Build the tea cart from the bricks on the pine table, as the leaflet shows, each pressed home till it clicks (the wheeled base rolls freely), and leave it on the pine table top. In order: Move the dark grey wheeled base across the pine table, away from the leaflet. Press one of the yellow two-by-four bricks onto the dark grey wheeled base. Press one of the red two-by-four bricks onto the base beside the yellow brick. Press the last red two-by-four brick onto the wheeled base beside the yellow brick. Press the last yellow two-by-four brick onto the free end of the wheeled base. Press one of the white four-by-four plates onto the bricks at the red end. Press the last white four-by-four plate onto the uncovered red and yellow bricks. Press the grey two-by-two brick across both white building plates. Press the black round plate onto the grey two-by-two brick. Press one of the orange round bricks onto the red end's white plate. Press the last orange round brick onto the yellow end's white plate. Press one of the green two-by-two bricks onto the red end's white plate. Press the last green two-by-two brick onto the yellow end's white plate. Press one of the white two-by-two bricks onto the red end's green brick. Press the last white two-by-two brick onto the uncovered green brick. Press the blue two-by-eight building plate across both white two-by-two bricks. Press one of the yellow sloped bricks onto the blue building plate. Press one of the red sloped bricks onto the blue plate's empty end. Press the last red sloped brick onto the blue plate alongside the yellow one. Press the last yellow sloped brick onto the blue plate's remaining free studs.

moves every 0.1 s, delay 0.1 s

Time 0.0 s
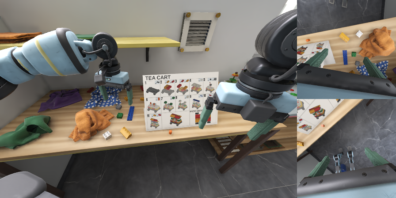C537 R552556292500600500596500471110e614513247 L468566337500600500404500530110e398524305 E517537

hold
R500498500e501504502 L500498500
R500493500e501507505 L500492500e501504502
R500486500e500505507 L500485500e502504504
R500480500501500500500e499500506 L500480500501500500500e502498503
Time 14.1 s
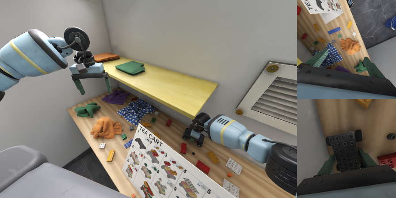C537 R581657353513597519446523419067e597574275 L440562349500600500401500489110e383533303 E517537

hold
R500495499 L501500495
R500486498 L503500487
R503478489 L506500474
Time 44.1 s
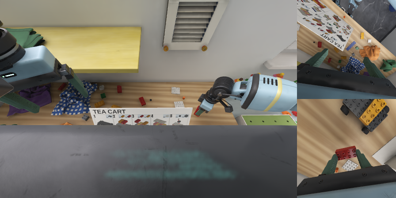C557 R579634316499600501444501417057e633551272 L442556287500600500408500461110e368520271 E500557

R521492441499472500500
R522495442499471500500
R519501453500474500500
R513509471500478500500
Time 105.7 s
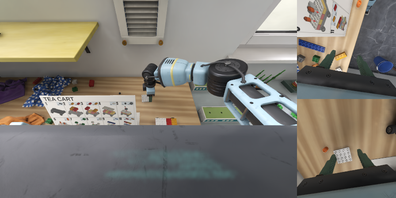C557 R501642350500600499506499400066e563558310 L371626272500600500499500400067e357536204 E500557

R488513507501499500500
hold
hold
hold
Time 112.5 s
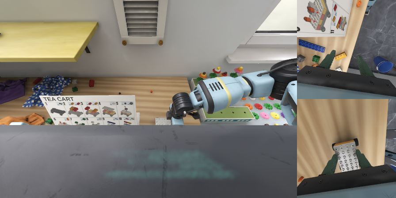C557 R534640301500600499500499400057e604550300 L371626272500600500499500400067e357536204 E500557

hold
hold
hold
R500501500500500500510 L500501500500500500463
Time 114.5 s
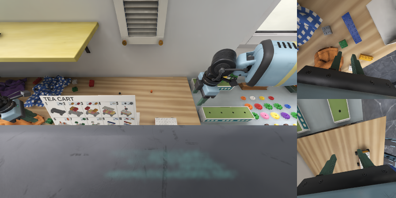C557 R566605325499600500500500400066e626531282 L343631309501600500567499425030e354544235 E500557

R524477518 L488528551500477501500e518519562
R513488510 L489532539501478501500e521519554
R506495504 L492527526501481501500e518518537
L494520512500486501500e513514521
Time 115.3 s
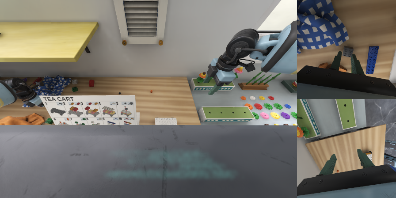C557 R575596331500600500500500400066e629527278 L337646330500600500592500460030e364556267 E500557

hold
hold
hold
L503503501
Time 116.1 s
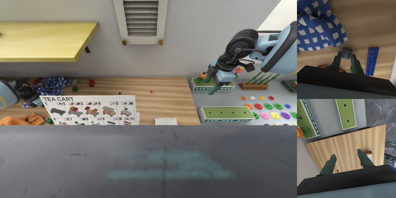C557 R575596331500600500500500400066e629527277 L338648331500600500592500460030e365557267 E500557

L500506501
L500504501
hold
hold
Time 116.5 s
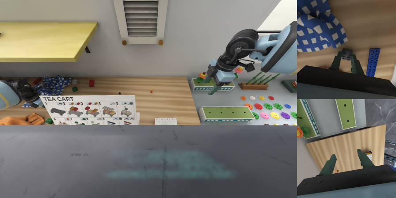C557 R575596331500600500500500400066e629527278 L338649331500600500592500460030e366558268 E500557

L500501499500500500480
hold
hold
hold
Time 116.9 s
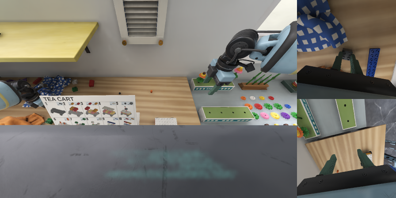C557 R575596331500600500500500400066e629527278 L338649331500600500592500460025e365558268 E500557

L500497500
L500489500
L501480491501500499500
L505474475501499498500
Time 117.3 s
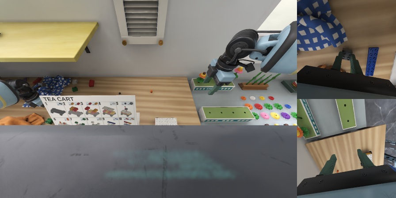C557 R575596331500600500500500400066e629527277 L339646330500600500592500460025e365557267 E500557

L509471462501499496500
L514469457502498495500
L517468456502498495500
L520468458501499495500
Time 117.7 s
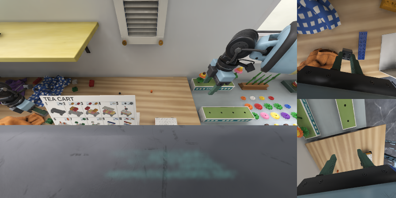C557 R575596331500600500500500400066e629527278 L343634315505600503593497462025e356547247 E500557

L524466461501499495500
L528465463501499495500
L532464468501499496500
L536464473501499496500e505495460
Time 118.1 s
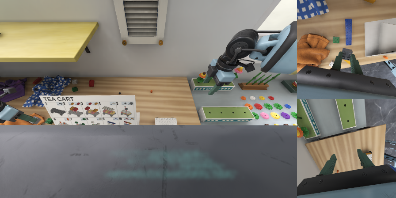C557 R575596331500600500500500400066e629527278 L353619298511599506593492463025e354541224 E500557

L540465478e505498468
L542465483500500498500e505499477
L544464489e503498487
L546468492498500499500e501500499
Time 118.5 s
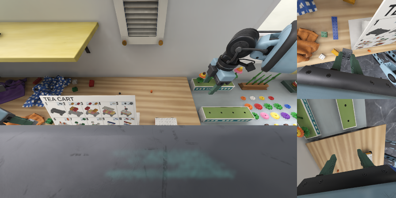C557 R575596332500600500500500400066e629527277 L368605290513599507593490464025e356539210 E500557

L547467497e499500508
L548471500498500500500
L548470503498500501500
L549473504498500502500
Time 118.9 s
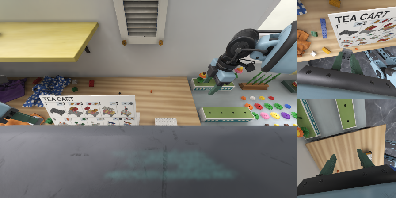C557 R575596331500600500500500400066e629527277 L390590288513599505593490464025e355539211 E500557

L550474506498500503500
L551475507498500503500
L551477507498500503500
L551479507498499503500e509495569
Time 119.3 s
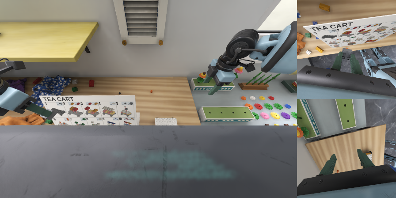C557 R575596331500600500500500400066e629527277 L412579290508600502593494464025e354539231 E500557

L552481506498498503500e517491572
L553483505498498504500e525486573
L554486504498498504500e534485572
L555487503498498504500e541482568
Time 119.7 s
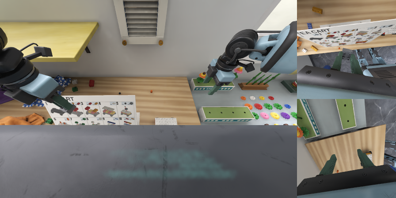C557 R575597331500600500500500400066e629527278 L434571292502600500594498467025e361536262 E500557

L555491501499497504500
L555493500499497504500
L556496498499497503500
L556500495499496503500
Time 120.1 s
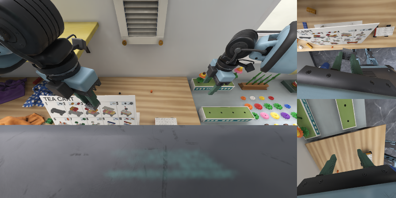C557 R575596331500600500500500400066e629527278 L458567293495600498595504470025e381528289 E500557

L556504494499496503500
L555508492500495503500e562488527
L554512491500495502500e561491521
L553516490500495502500
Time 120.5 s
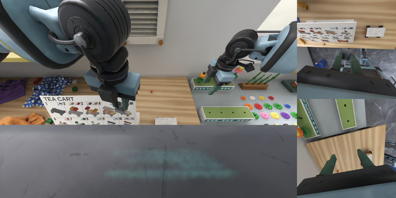C557 R575597332500600500500500400066e629527278 L481570289490599497597509477025e408523305 E500557

L551522490501494501500
L550526491502494500500
L546531492501494499500
L544536494501494499500
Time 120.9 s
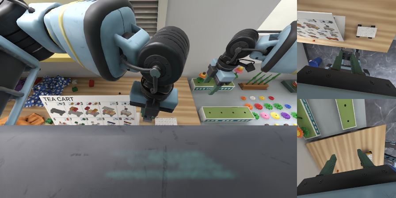C557 R575596331500600500500500400066e629527277 L503579285488599497598512486025e433523310 E500557

L540540499501495498500
L535544504502495497500
L529548510502495496500
L524549516502496496500
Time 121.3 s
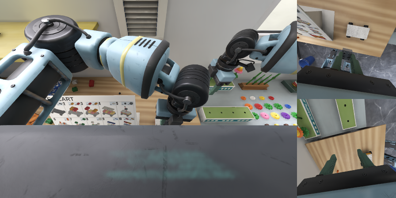C557 R575596331500600500500500400066e629527277 L519597285490599498599510494025e450532310 E500557

L518549523502497495500
L511548530501497495500
L505545535501498495500
L501541537501499496500
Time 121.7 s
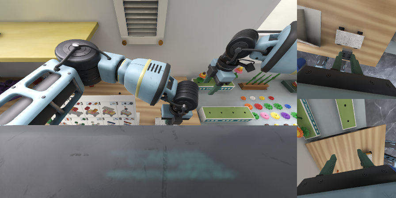C557 R575596331500600500500500400066e629527278 L527617295496600499600504499025e455544310 E500557

L499534530501500497500
L498526518
L498515507
L499506502
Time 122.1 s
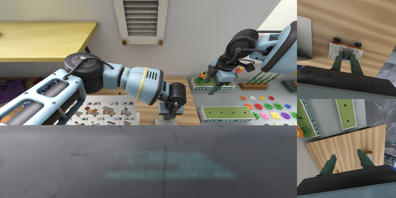C557 R575596331500600500500500400066e629527277 L527631305499600500600501499025e453553310 E500557

hold
hold
hold
hold
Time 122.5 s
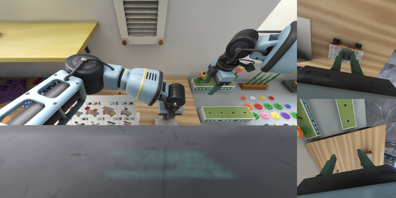C557 R575596331500600500500500400066e629527277 L527631305500600500600500499025e453554310 E500557

hold
hold
hold
hold
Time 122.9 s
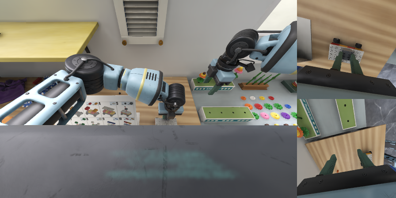C557 R575596331500600500500500400066e629527277 L527631305500600500600500499025e453554310 E500557

L500503498
L500505497
L501505497
L500505499
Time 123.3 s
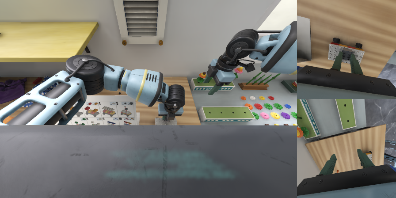C557 R575596331500600500500500400066e629527277 L527632305500600500600500499025e453554309 E500557

L500505500
L500505500
L500506500
L499509500
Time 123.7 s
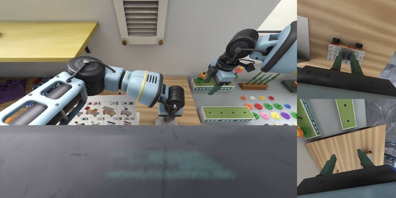C557 R575596331500600500500500400066e629527278 L527634305500600500600500499025e453555309 E500557

hold
hold
L498507500
L499503499
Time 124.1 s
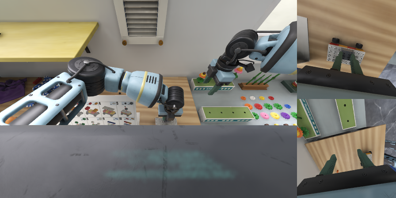C557 R575597331500600499500499400066e629527278 L527635305500600500600500499025e453556309 E500557

hold
hold
hold
L500501500
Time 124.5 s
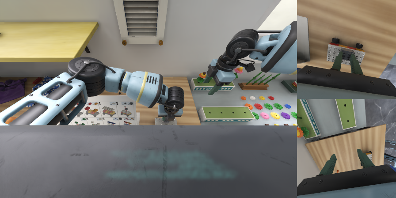C557 R575596331500600500500500400066e629527277 L527635304500600500600500499025e453556309 E500557

hold
hold
hold
hold
